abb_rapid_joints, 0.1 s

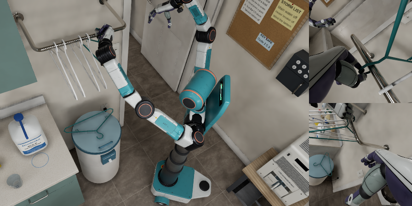R joints -6 147 57 60 124 -105 20, 363 -270 1659, 0 0 -100, 100 0 0, 93, tips 15 -10 122, 21 103 119, 4 105 123, -13 105 119, -28 101 98. L joints 116 0 -41 30 108 -62 -121, 652 -98 1651, 84 -54 -7, 54 84 1, 0, tips 16 -39 122, 17 -56 121, 6 -35 85, -9 -31 76, -18 -32 68. Torso joints 504. Camera 265 890 2439, 1 -61 -79, -97 -20 14
T_ROB_R: MoveAbsJ [-6.4,146.6,57.4,59.7,123.8,-104.9,20.1], vmax, fine, tool0;
T_ROB_R: g_MoveTo 93.1;
T_ROB_R: Set_thumb [14.8,-9.7,122.0];
T_ROB_R: Set_index [21.3,103.4,119.1];
T_ROB_R: Set_middle [3.9,105.1,122.9];
T_ROB_R: Set_ring [-12.6,105.4,119.5];
T_ROB_R: Set_little [-28.4,101.5,98.4];
T_ROB_L: MoveAbsJ [116.2,0.4,-41.2,30.1,107.6,-61.7,-121.1], vmax, fine, tool0;
T_ROB_L: g_MoveTo 0.0;
T_ROB_L: Set_thumb [15.9,-39.3,122.0];
T_ROB_L: Set_index [17.2,-55.6,121.0];
T_ROB_L: Set_middle [6.0,-35.1,84.6];
T_ROB_L: Set_ring [-8.6,-30.7,76.2];
T_ROB_L: Set_little [-18.2,-31.6,68.3];
Set_torso [504.0];

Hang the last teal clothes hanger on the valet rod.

T_ROB_R: MoveAbsJ [-6.4,146.5,57.4,59.7,123.8,-105.0,20.1], vmax, fine, tool0;
T_ROB_L: MoveAbsJ [115.8,0.0,-41.1,29.6,107.5,-61.4,-121.8], vmax, fine, tool0;
T_ROB_L: g_MoveTo 0.6;
T_ROB_L: Set_thumb [15.2,-39.9,121.7];
T_ROB_L: Set_index [17.2,-55.5,121.4];
T_ROB_L: Set_middle [6.1,-35.2,84.8];
T_ROB_L: Set_ring [-9.0,-30.1,74.6];
T_ROB_L: Set_little [-17.1,-31.4,68.4];
